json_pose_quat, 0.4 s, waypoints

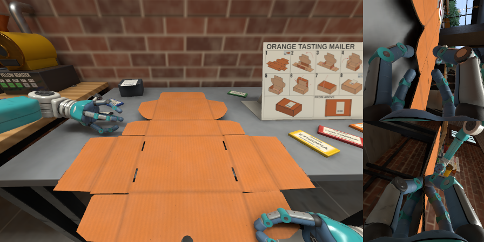R 238 -141 765, 21 96 -17, 53 3 85, 1, tips 0 -6 122, 8 0 122, 0 8 122, -6 0 122. L 510 219 829, -3 -97 -25, 55 -22 81, 40, tips 0 27 123, 27 0 123, 0 -27 123, -26 0 123. Base. Head 0 33. Camera 166 0 1045, 84 0 -54, 0 -100 0
{"right": {"position": [0.238, -0.141, 0.765], "rotation": [0.104, -0.282, -0.710, -0.637], "gripper": 0.001, "thumb": [0.000, -0.006, 0.122], "index": [0.008, 0.000, 0.122], "middle": [0.000, 0.008, 0.122], "ring": [-0.006, 0.000, 0.122]}, "left": {"position": [0.510, 0.219, 0.829], "rotation": [0.586, 0.759, 0.216, -0.185], "gripper": 0.040, "thumb": [0.000, 0.027, 0.123], "index": [0.027, 0.000, 0.123], "middle": [0.000, -0.027, 0.123], "ring": [-0.026, 0.000, 0.123]}, "base": [0.000, 0.000, 0.000], "head": [0.001, 0.574]}

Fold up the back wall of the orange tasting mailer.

{"right": {"position": [0.238, -0.141, 0.762], "rotation": [0.095, -0.275, -0.713, -0.638], "gripper": 0.000, "thumb": [0.000, 0.019, 0.102], "index": [-0.026, 0.000, 0.091], "middle": [0.000, -0.025, 0.090], "ring": [0.028, 0.000, 0.090]}, "left": {"position": [0.511, 0.218, 0.828], "rotation": [0.587, 0.759, 0.216, -0.180], "ring": [-0.027, 0.000, 0.123]}, "head": [-0.001, 0.574]}
